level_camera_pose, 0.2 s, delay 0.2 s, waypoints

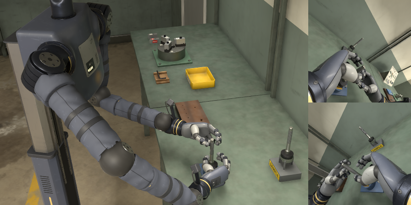R 160 918 1100, -6 9 99, 100 0 6, 25, tips 15 27 124, 24 67 125, 7 66 125, -10 40 66, -21 39 60. L 157 876 1137, 35 4 -94, -94 0 -35, 25, tips 15 -27 125, 24 -67 126, 6 -67 125, -10 -40 66, -22 -39 60. Base. Camera 1023, -3 53 85, 100 5 0
R540730525494509599600500506025t500500500i500500500m500500500r500500500l500500500 L539719534535504406406500465025t500500500i500500500m500500500r500500500l500500500 B500500500

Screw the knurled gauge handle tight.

R540731531494509599600500506025t500499500r500500501l501500499 L539719534534504406406500465025i500501500
